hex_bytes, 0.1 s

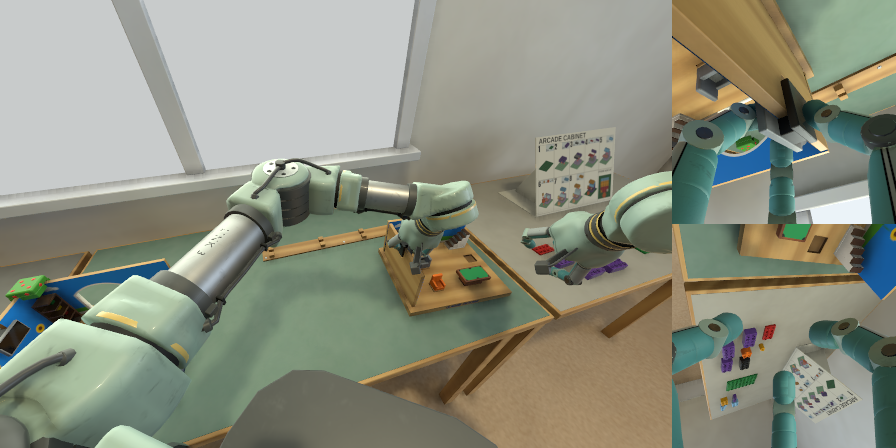R 435 358 356, 22 81 55, -3 -56 83, 49, tips 0 -41 146, 25 15 147, -24 14 147. L 183 439 461, -3 86 51, -97 9 -20, 23, tips 0 23 148, 14 -10 149, -15 -11 149. Base. Camera 587, 0 63 78, 100 0 0

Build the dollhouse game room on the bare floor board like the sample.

800800800800800800A7B80080080080080080080080080082A8018497F37FD809F06800800800800800800800800800800800800
